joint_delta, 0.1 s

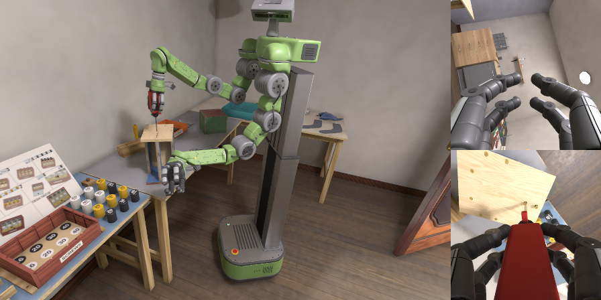R joints -20 28 74 22 119 149 30, 608 -5 1240, 19 7 -98, -33 94 0, 35, tips 17 -26 145, 18 25 145, -18 26 146, -18 -23 145. L joints 16 -1 32 65 56 81 55, 506 562 1172, 8 97 21, 17 -22 96, 11, tips 18 14 147, 18 -14 146, -18 -14 147, -18 14 146. Torso joints 835. Base. Camera 459 1170 1620, -17 -87 -47, -98 16 5

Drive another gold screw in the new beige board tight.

R500500501500500501500485t501540479i500448466m500446465r500550467 L500499500501500500500501t500500500i500500500m500500500r500500500 B500500500
